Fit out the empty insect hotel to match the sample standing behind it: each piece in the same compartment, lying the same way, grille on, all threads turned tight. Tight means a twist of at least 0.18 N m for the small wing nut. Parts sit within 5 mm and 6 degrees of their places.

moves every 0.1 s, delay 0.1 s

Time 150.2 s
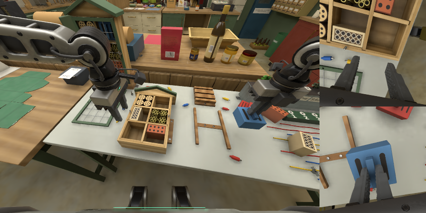C548 R582579312501600500599499489011e626525254 L462576308501600501485501401045e394508285 E500549

R441497520500501501500 L438500510
R441497520e469490548 L438500510
R441497521 L439500510
R441496521501501500500 L439500510499500501500
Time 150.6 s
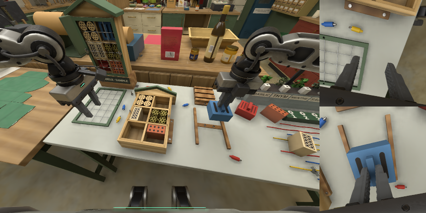C548 R557578320500600500599500487011e614522277 L435576312501600501485501401045e379515267 E500549

R441497520 L438500510e487510471
R441497520500501501500 L439500510e490509475
R441496520500501501500 L445500509e493506480
R442496520 L454501508
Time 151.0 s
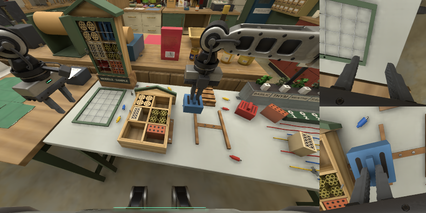C548 R531577329500600500599500486011e594519295 L409576316501600500485500401045e372521254 E500549

R446497519 L468500506
R453499516501501500500 L481500503
R465504512 L491499501
R476508509
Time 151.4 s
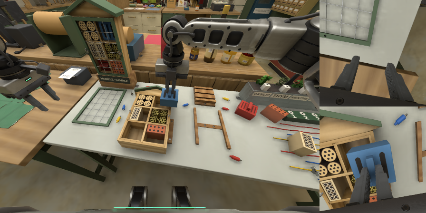C548 R507575337500600499599499485011e571519305 L394576319500600500485500401045e371522250 E500549

R488511506
R497512502 L501500501
R501508500
hold
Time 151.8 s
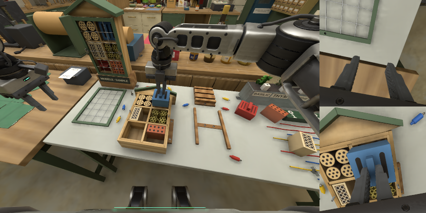C548 R501580339500600500599500484011e564521306 L393576319500600500485500401045e371522250 E500549

hold
hold
R501498501500500501500
R501497501
R500499501
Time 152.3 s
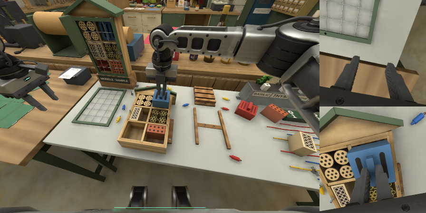C548 R501580340500600500599500484011e565522306 L393576319500600500485500401045e371522250 E500549

R500503500
R500506500
R500506500
R500505500
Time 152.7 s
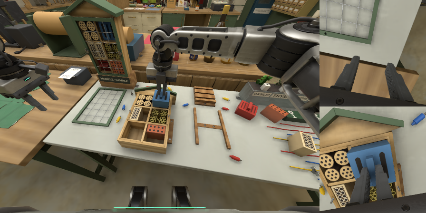C548 R501581340499600500599501484011e565522306 L393576319500600500485500401045e371522250 E500549

R500503500
hold
hold
R500509500
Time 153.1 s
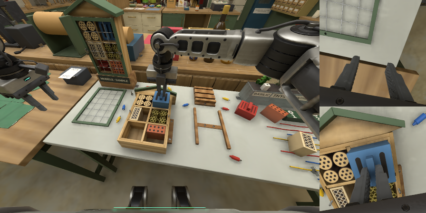C548 R501583340499600500599501484011e565523306 L393576319500600500485500401045e371522250 E500549

R500519500
R500525500
R500525500
R500520500
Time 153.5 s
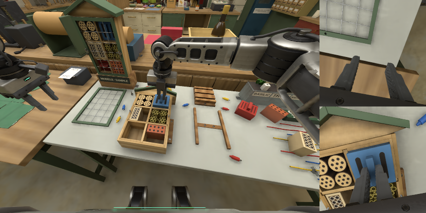C548 R501589340499600500599501484011e565526306 L393576319500600500485500401045e371522250 E500549

R500513500
R500506500
R500503500500500500513
hold
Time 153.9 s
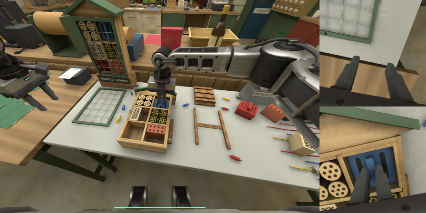C548 R501596340499600500599501484011e564530307 L393576319500600500485500401045e371522250 E500549

hold
hold
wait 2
R500493500
R502484499
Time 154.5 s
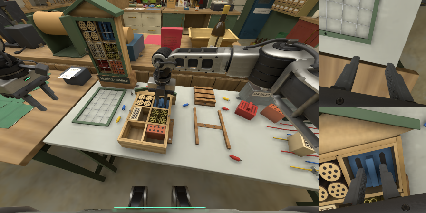C548 R501596340499600500599501484024e564530307 L393576319500600500485500401045e371522250 E500549

R510476496501501500500
R520472493501502500526
R537480487500503500500
R553492482499504500500e552490483
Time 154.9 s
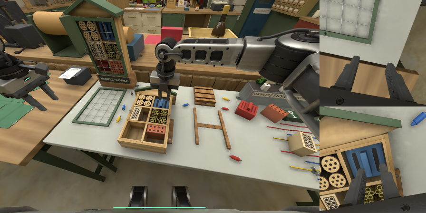C548 R505587338499600501599501483036e570525305 L393576319500600500485500401045e371522250 E500549

R561499479499505500500
R561500478499505500500
R561500478499505500500
R562501479500505499500
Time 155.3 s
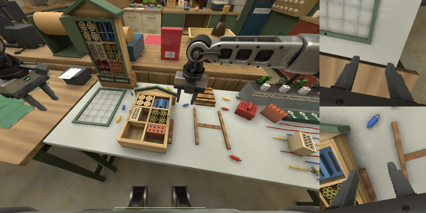C548 R530585330499600501597501476050e594522296 L393576319500600500485500401045e371522250 E500549

R563501478500505499500
R562501478499505499500
R562500478499506500500
R562500478499506500500
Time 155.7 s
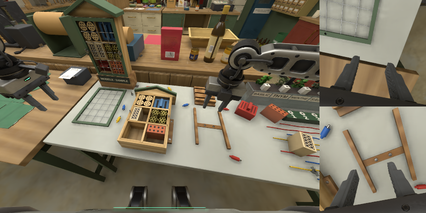C548 R556585320499600501595501469050e614524277 L393576319500600500485500401045e371522250 E500549

R561500478499506499500
R561500479499505499500
R561500479500505499500
R562501478500506499500
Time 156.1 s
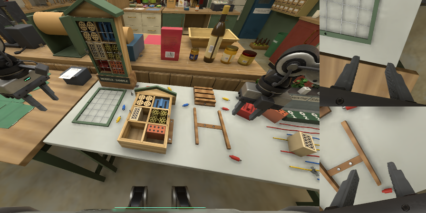C548 R583585311499600500592501461050e626527253 L393576319500600500485500401045e371522250 E500549

R562501478499506500500
R561500479499505500500
R561500479500505499500e499509463 Le500500501
R560500479500505499500
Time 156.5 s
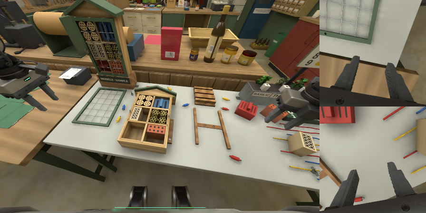C548 R610585302499600500588501453050e629530232 L393576319500600500485500401045e371522250 E500549

R555501481500504500500
R547502483499503499500
R531505489500502499500
R517507494
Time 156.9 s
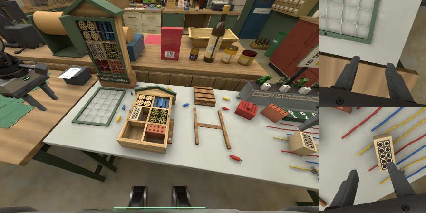C548 R633585293500600500585500448050e628532221 L393576319500600500485500401045e371522250 E500549

R507505498
R502502500
hold
hold
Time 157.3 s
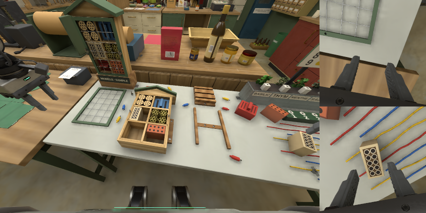C548 R638587292500600500585500447050e628532220 L393576319500600500485500401045e371522250 E500549

R499505500
R499512500
R499519500
R500523500
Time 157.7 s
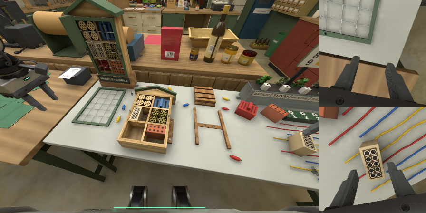C548 R638590292500600500585500447050e628532220 L393576319500600500485500401045e371522250 E500549

R500520499e500502503
R500513500e500503502
R500505500
hold
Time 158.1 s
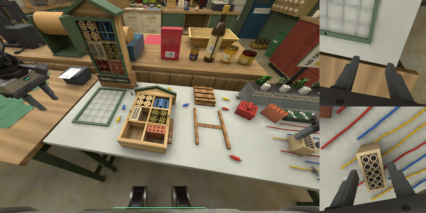C548 R638598291500600500585500447050e628532221 L393576319500600500485500401045e371522250 E500549

R500500500
R500500500500500500493
hold
R500500500
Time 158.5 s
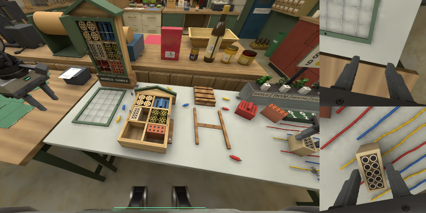C548 R638598291500600500585500447043e628532220 L393576319500600500485500401045e371522250 E500549

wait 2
R500500500500500500497
hold
R500500500500500500497
hold
